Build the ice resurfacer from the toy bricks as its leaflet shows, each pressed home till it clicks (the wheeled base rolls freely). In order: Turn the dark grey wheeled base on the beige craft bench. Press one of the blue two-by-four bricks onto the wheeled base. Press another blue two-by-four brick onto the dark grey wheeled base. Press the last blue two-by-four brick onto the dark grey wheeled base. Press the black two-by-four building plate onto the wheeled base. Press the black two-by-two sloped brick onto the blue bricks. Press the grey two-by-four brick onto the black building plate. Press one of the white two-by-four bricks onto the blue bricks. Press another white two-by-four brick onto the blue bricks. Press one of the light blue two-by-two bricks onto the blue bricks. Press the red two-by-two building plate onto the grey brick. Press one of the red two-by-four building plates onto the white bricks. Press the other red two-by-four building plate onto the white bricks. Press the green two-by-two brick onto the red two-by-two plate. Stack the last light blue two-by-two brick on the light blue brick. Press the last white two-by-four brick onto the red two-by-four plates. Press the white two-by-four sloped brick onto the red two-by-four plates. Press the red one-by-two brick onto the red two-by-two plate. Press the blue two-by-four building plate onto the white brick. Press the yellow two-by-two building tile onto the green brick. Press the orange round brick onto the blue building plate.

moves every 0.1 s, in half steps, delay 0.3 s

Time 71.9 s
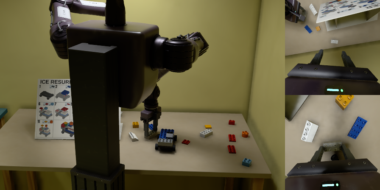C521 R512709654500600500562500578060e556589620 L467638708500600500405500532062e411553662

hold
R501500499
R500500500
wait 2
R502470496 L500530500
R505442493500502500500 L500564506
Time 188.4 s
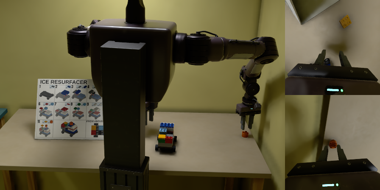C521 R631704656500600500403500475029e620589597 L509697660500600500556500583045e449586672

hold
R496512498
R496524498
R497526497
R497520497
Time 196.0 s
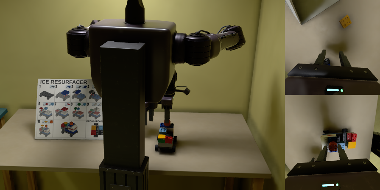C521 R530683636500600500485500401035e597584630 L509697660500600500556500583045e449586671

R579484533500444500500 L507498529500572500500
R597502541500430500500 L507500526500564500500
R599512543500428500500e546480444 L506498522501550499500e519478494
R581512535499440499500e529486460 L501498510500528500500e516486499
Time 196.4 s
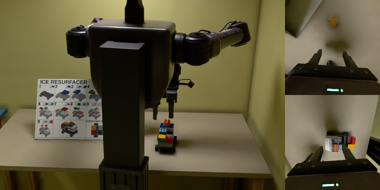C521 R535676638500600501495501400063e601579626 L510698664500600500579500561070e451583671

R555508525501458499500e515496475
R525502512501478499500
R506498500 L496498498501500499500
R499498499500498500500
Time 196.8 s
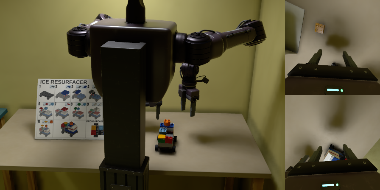C521 R557679648500600500547500412070e611575614 L511698669500600499596500528070e455579671

hold
hold
hold
hold
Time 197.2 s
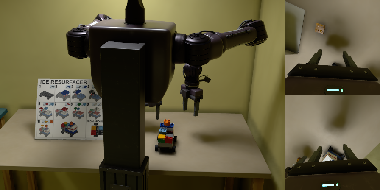C521 R559679649500600500553500415070e613575612 L511697669500600500596500528070e454579671

hold
hold
hold
hold
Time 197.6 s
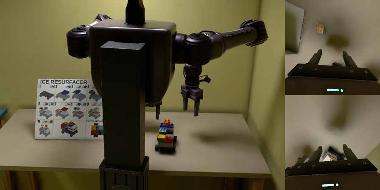C521 R559679649500600500553500415070e613575612 L511698669500600500596500528070e454579671

hold
hold
hold
hold
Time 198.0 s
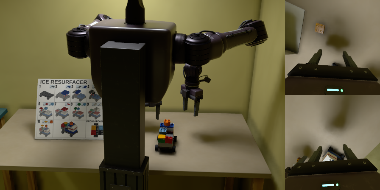C521 R559679649500600500553500415070e613575612 L511698669500600500596500528070e454579671

done
